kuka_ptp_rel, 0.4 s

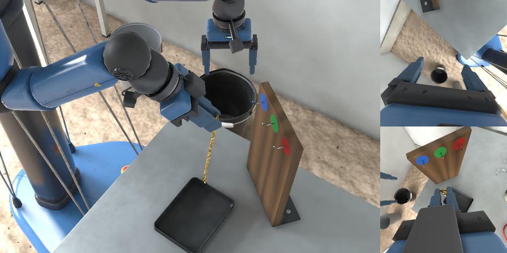R joints -3 -8 135 12 -89 -15, 470 -146 1088, 58 24 -78, 38 -92 -1, 17. L joints -17 3 112 1 -109 123, 441 98 981, 9 -5 -99, -96 -27 -7, 94. Torso joints 801. Camera 619 -702 1815, -20 57 -79, 95 33 0

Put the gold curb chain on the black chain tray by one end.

R: PTP_REL {A1 1.23, A2 -2.17, A3 1.42, A4 -5.71, A5 -0.85, A6 6.39}
R: GRIP(0.0)
